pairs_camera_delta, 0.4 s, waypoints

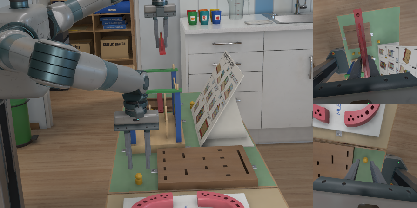R -52 182 1439, 4 95 31, -100 4 0, 41. L 22 -249 1993, 5 95 32, 100 -5 0, 23. Base. Camera 660, -4 -95 -31

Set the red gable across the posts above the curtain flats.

R: position x=+0 y=+0 z=+0 | L: position x=-69 y=+57 z=-150 rotation rx=-0.3 ry=+0.0 rz=+0.3 grip=-23 | base forward=+0 left=+0 turn_left=+0.0
